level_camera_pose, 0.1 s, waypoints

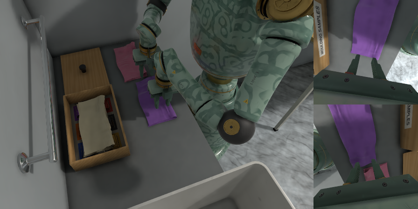R -48 694 678, -8 100 -6, -94 -9 -32, 34. L 17 694 512, -6 100 -6, 94 8 32, 35. Base. Camera 782, 0 81 59, 100 1 0
R488674419492600494406491468034 L504674378494600494594508532035 B500500500

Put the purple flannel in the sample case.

R497680425496600499405496468034 L515680382497600498595503532035
